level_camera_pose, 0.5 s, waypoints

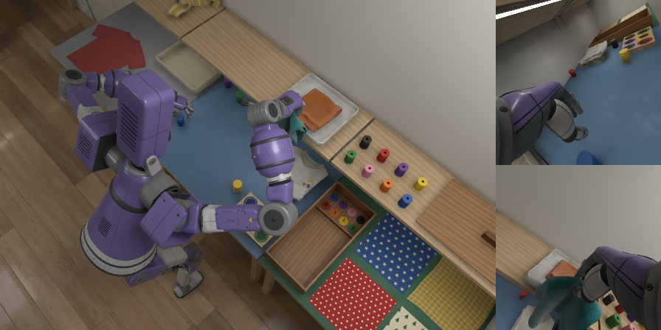R 146 1062 762, 19 96 20, 67 -28 69, 7, tips 11 39 123, 21 60 124, 4 61 125, -12 57 122. L -277 1495 1042, 14 99 -1, -99 14 6, 28, tips 15 -26 124, 21 -68 126, 4 -69 125, -13 -69 122. Base. Camera 2353, 1 88 47, 100 -1 0
R537766440519596520567472569007t500500500i500500500m500500500r500500500 L431874511514599499401514506028t500500500i500500500m500500500r500500500 B500500500

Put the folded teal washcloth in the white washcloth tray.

R566779469511599512571483569000t505511496i499494498m500496499 Lt500501500
